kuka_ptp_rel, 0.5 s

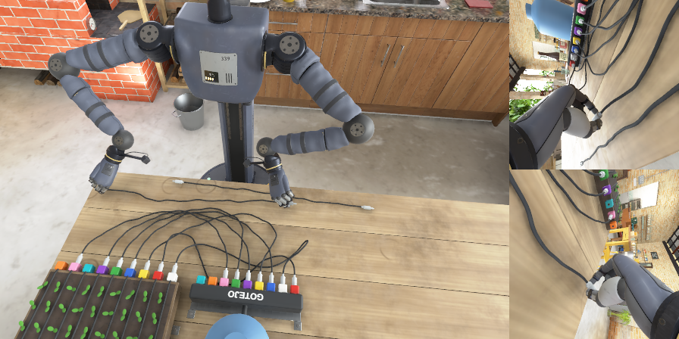R joints 59 73 -107 119 0 -71 71, 417 -424 35, 4 -58 -82, 100 5 2, 2, tips 14 35 125, 16 59 126, 7 44 65, -10 42 58, -22 41 53. L joints 60 50 -115 128 3 -102 83, 372 284 35, 2 58 -81, -100 2 -2, 3, tips 15 -35 124, 16 -60 125, 7 -44 65, -10 -42 58, -21 -41 53. Torso joints 750. Base. Camera 971 241 990, -61 -8 -79, -14 99 1

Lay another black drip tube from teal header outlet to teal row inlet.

R: PTP_REL {A1 6.31, A2 5.71, A3 0.97, A4 3.36, A5 7.20, A6 13.78, A7 -21.12}
R: GRIP(0.0)
R: SET_middle({middle_x 0.0, middle_y -0.6, middle_z 1.1})
R: SET_ring({ring_x 0.3, ring_y -0.6, ring_z 2.0})
L: PTP_REL {A1 9.23, A2 3.36, A3 -3.20, A4 6.10, A5 -2.25, A6 11.22, A7 -12.81}
L: GRIP(0.0)
L: SET_index({index_x 0.6, index_y 1.2, index_z -0.3})
L: SET_middle({middle_x 0.0, middle_y 1.1, middle_z 0.7})
L: SET_ring({ring_x 0.1, ring_y 0.0, ring_z 1.0})
L: SET_little({little_x 0.0, little_y 0.3, little_z 0.9})
